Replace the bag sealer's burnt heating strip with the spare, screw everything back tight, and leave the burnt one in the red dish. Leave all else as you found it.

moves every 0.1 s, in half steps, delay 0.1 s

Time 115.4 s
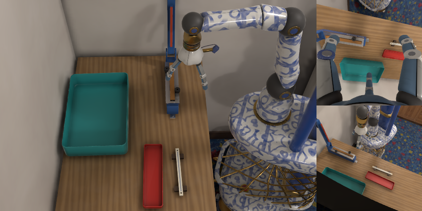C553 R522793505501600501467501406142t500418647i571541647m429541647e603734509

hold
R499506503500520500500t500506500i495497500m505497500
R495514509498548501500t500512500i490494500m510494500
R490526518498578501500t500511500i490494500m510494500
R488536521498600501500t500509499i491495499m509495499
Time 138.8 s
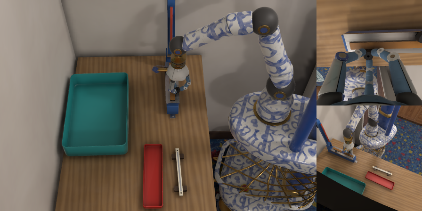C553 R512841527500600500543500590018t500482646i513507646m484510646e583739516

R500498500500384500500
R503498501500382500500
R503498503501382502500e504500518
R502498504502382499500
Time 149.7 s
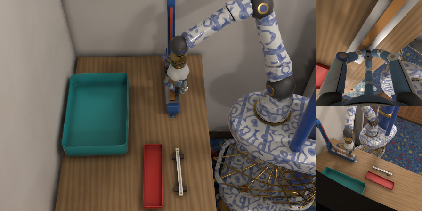C553 R513840527500600501599500514017t500483647i511507645m482509646e586746545

hold
Ri487492492m516490491
Rt500512495i489493494m514491493
R501500497t500505498i495497498m506496498
R501500497500502500500t500499500i500501500m499500500e500504509
R501500497497512499500t500499500i501501500e498508514
R501500497497526499500t500499500m498501500
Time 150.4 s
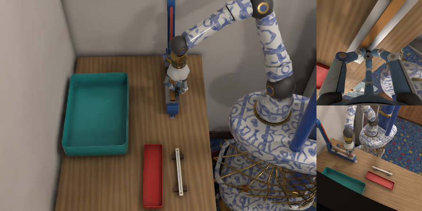C553 R513840527500600500599500512020t500481647i513508646m481510647e586747546

R501500497500554500500t500498500i501501500m498501500
R501500497502584499500t500497499i501502499m497501500
R499500498500600500500i501502499m499500500
R498498501500604500500m501499500
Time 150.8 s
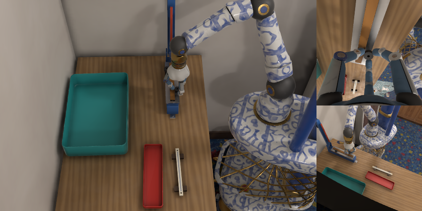C553 R513840527500600500595500468025t500479647i515509646m479511647e586745543

R498498501500606500500
R500498500500606500500
R500500500498604501500i501500500
R500500500498600501500
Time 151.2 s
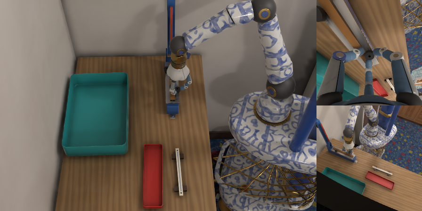C553 R513840527500600500547500412026t500478646i516510646m480510647e586742535

R498500501500572500500
hold
R500500500499506498500i499501500
hold
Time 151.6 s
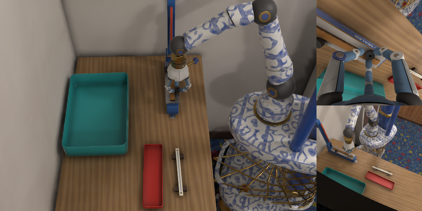C553 R513840527500600500507500400027t500478646i518510646m480510647e585741532

Ri498501500
Ri501501501m502500500
R504500498t500504501m505499500
R505500496
R505498496t500504500i501500500m502500500
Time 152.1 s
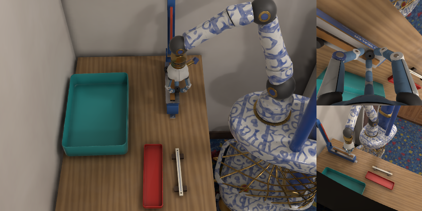C553 R513840527500600500508500400026t500479646i518511647m482510647e585741532

Rt500506500m500501500
R503500501500490500500t500504498i496497498m505498497
R502500499501474502500t500507496i491495496m511495495
R500500500500444500500t500510495i487492494m516492492
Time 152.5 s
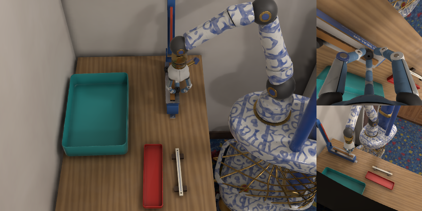C553 R513840526500600500510500400023t500482647i518510646m482510647e586741532

R500498500500416500500t500512494i487492493m518490491
R500498500500400500500t500513494
R500498500501394502500i488494494
R500498500501394502500i488495494
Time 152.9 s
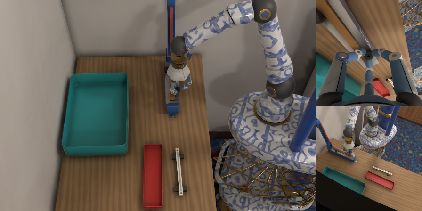C553 R513840527500600500559500419018t500482646i514507644m484508646e586742535

R500496500500396500500
R500494500502396499500e499518542
R500494500500398500500e498528558
R501494502500428500500e499526551
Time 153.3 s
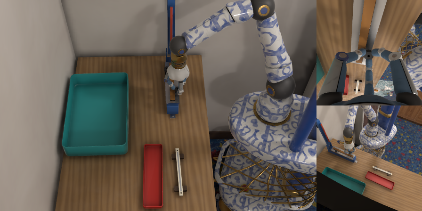C553 R513840527500600500598500481018t500482646i514507645m484508647e586745542

R501496502500468500500
Rt500511495i488496495m515490492
Rt500508496i491498496m512492493
hold
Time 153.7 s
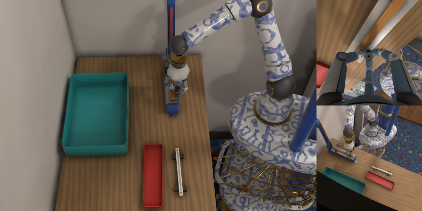C553 R513839527500600500599500514018t500483646i514507645m484509647e586748549

R500494500
R500490500e502504510
R500482500e504506514
R500478500500502500500e505504511
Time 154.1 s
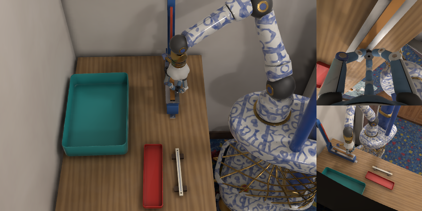C553 R513838527500600500599500514018t500483646i514508645m484509647e586748549

R493474499500524500500e502496495
R484474499500554500500
R468482497500584500500i490497495m513491493
R454494497500600500500t500510496i489496495m514490492
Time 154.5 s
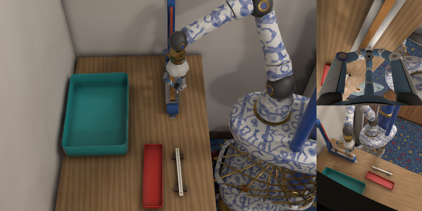C553 R511833527500600500600500495018t500483646i514508645m484509647e586748548

R443504495498610501500t500511495i487495494m516489491
R443512495498612501500t500512494i487495493m517489490
R445520495500612500500
R445526495500612500500
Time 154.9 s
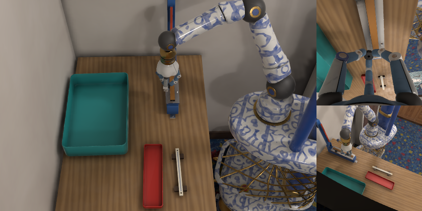C553 R501834526500600500569500428018t500483646i513508645m483509647e577749542

R447528495500612500500
R452532496500612500500
R453536497500612500500
R454540497501614502500
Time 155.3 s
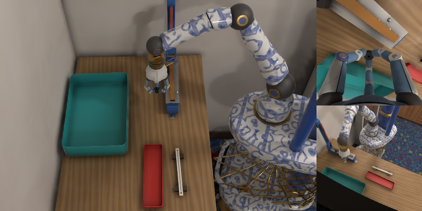C553 R490840525501600500496500400018t500483646i513508644m483509647e566753537

R462542498501614502500
R468546497500612500500
R478544499500600500500
R488538499501582502500
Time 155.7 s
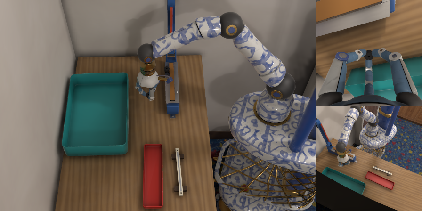C553 R482847525500600500432500427018t500483646i513508644m483509647e557759532

R496530500501554502500
R498524501
R500518500t499510496i489496495m516490492
R502512499t499507497i492498496m512492493
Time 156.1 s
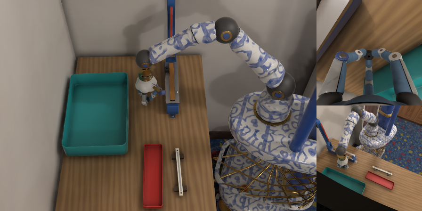C553 R480856525500600500405500470018t500483646i513508644m483509647e554761529

R502506499
R500504500m514492493
hold
Rt499508496i491497496m515491492
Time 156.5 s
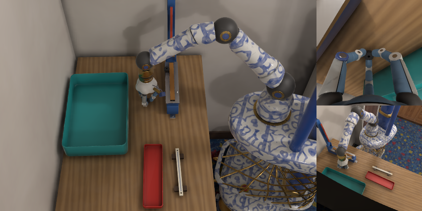C553 R480857524500600500405500469018t500483646i513508644m483509647e554761529

Rt499508497m513492494
Rt500503499i496499499m506497498
R500500500498502501500t500499500i501500500m499500500
Rt500499500i501501500m499500500
R500502500500500500500t500498500i501501500m499501500
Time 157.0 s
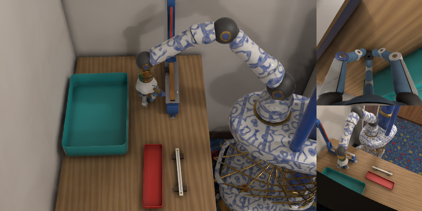C553 R480857524500600500405500470020t500482646i514509645m482509647e554761529

Rt500498500i502502500m498501500
R500500500t500495500i504503500m496502500
R500494500t500492500i508504501m495504500
R500490500
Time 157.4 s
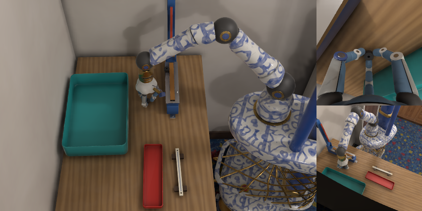C553 R480858524500600500405500470026t500479646i516510645m480510647e554761529

R500484500i505502501
R500480500i503501501
R504468505500504500500
R511456515500508500500
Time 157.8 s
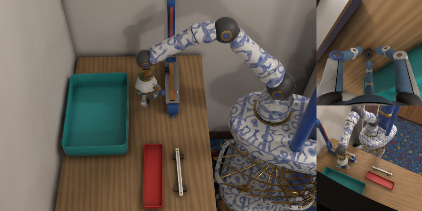C553 R480855524500600500405500470038t500472647i523513646m476514647e555760529

R521446532500514500500
R531440549500516500500
R542440562499518498500
R547444569499518498500
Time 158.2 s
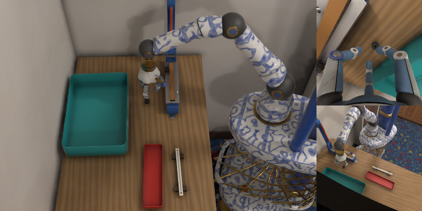C553 R484844530499600500402499478039t500472647i524514646m476514647e561755530

R549454572500518500500
R552462575500518500500
R551472573499520498500
R544484568501520497500
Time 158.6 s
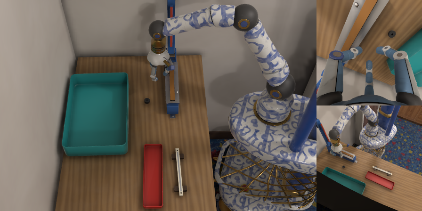C553 R494834545499600500400499491039t500472647i524514646m476514647e572748532

R531502549502516499500
R521516532500514500500
R511518515
hold
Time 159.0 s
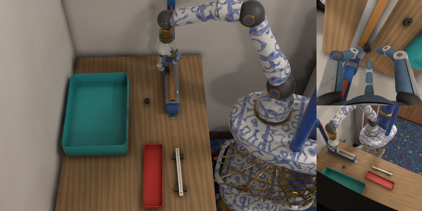C553 R501834556500600500400500504039t500472647i524514646m476514647e576746534

hold
hold
R500508500t500501500i499500500m503499499
R500516500t500502500i498499500m504498499e497504508
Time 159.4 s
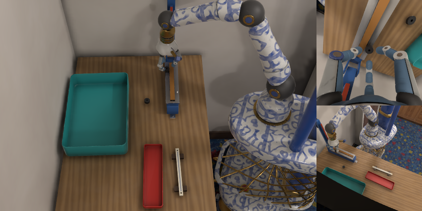C553 R502835556500600500400500505039t500472647i524514646m476514647e576746534

R501520497t500506498i493496497m509495496e497506508
R501520497t500501500i499499500m501499500e496504506
R502518499t500505498i494497498m505497498
R500514500t500499501i502501502m497502502
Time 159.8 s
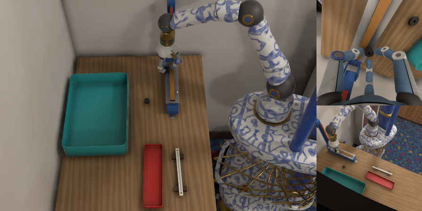C553 R502839556500600500400500504029t500476646i520511645m482510645e575747536

R500508500t500503499i496498499m503498499
Rt500498501i503501501m496502501
Ri502501501
Rt500498501m497502501
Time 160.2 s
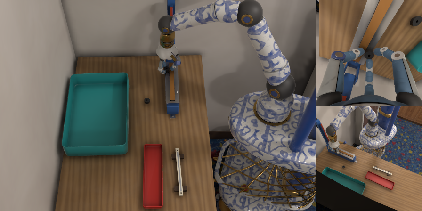C553 R502841556500600500400500504027t500478645i518511645m482510645e575748536

Rt500501501i499499501m501500501
Rt500504500i496498500m503498500
Rt500505500m504498500
Rt500505500i495497500m504498500
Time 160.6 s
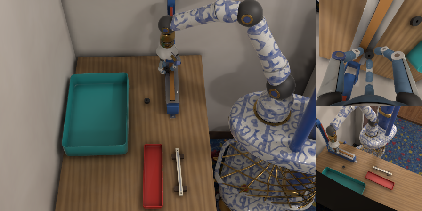C553 R502841556500600500400500504029t500477647i519511647m480511646e575748536

Rt500504500i496498500m503498500
Ri496497500m504498500
Rt500503499i496498498m503498499
Rt500509496i489494494m510494495
Rt500514493i483490489m517490490
Rt500515493i482490489m518489489
Rt500514493m518490489
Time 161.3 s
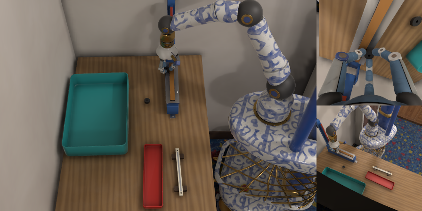C553 R502841556500600500400500504018t500483646i514508646m484509646e575748536

hold
hold
hold
R501496502
hold
